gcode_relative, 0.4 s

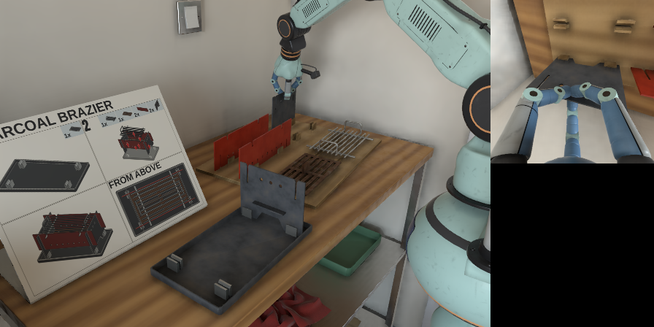R 658 -301 131, 26 -28 -92, 39 90 -16, 1, tips 0 -9 142, 6 0 140, -9 5 142. Base. Camera -95 831 525, 57 -70 -43, -77 -63 1

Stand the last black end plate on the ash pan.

G91 G1 X0.2 Y0.3 Z21.4 A0.0 B0.0 C0.0 S10.5
M100 (thumb) 0.0 5.5 -3.2
M100 (index) -5.3 -2.2 -4.2
M100 (middle) 5.3 -3.1 -4.5
